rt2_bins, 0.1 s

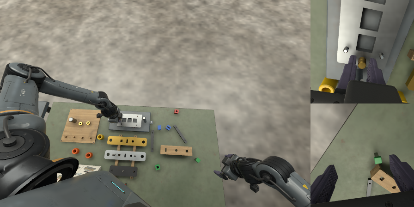R 350 -300 212, 0 0 -100, -98 18 0, 94. L 244 372 62, 0 0 -100, -86 -51 0, 23. Base. Camera 206 31 940, 30 20 -93, 56 -83 0

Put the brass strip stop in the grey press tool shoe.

0 128 128 128 128 128 128 0 128 128 128 128 128 128 178 128 128 128
